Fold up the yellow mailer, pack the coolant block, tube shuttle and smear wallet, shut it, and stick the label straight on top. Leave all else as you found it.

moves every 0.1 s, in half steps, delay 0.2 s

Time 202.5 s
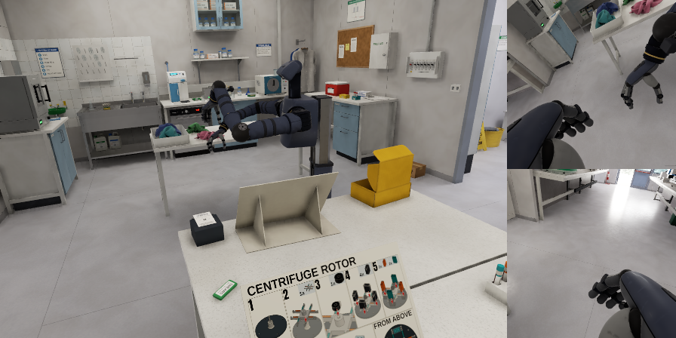C519 R434639749511587453405496470072t515503624i521590625m504591625r488591621l472593608e506590839 L438585699505600505570500429083t515502625i521404625m504404625r487404621l472404607e480586623

B506500502
B510500504
B514500507
B518500510
B522500513
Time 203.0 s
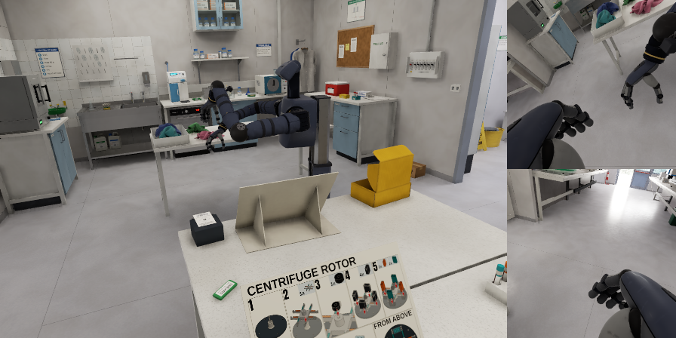C519 R431639749511587453405496470072t515503624i521590625m504591625r488591621l472593608e504590839 L436585699505600505570500429083t515502625i521404625m504404625r487404621l472404607e477586623

B526501515
B530501517
B534501517
B538501518
B542502519
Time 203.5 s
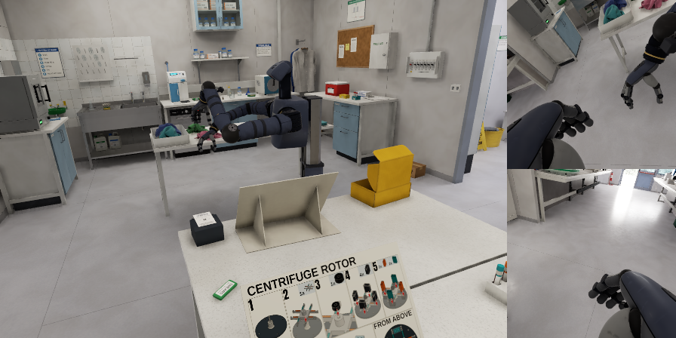C519 R417639744512587453406496467072t515503624i521590625m504591625r488591621l472593608e488590836 L423585694504600505572500431083t515502625i521404625m504404625r487404621l472404607e467586620

B545502520
B548502519
B551502519
B555502520
R498500498 B558502520
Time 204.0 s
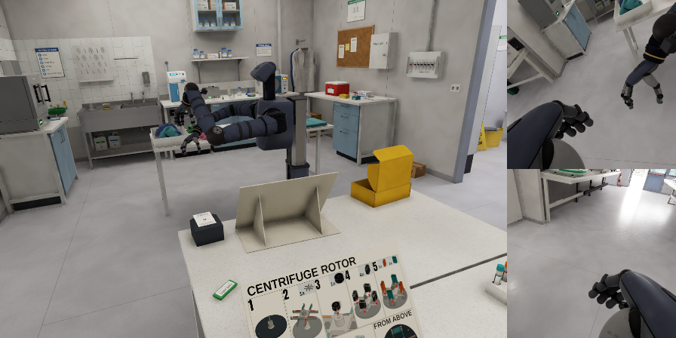C519 R389639730516587454408496461072t515503624i521590625m504591625r488591621l472593608e451590826 L398585681504600505577500436083t515502625i521404625m504404625r487404621l472404607e446586609

B560502520
B562502520
L500500498 B565502520
B567502520
B569502521
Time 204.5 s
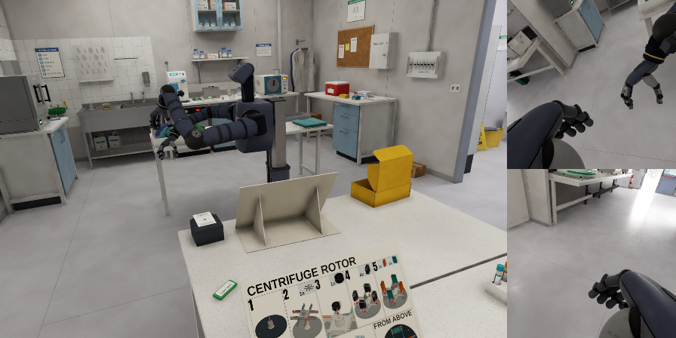C519 R359639714519587455411496454072t515503624i521590625m504591625r488591621l472593608e419590815 L372585665504600506581500442083t515502625i521404625m504404625r487404621l472404607e428586599

B571502522
B573502523
B574502523
L501500498 B575502523
B576502524
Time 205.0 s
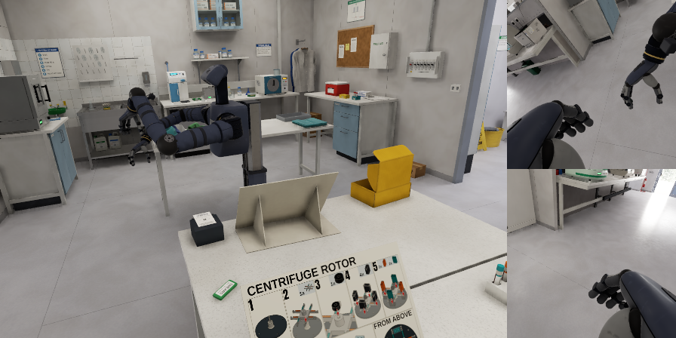C519 R322639690523587457415496447072t515503624i521590625m504591625r488591621l472593608e374590797 L339585643503600506586500449083t515502625i521404625m504404625r487404621l472404607e401586582

B577503524
B577503525
B577502523
B577502522
B577502524
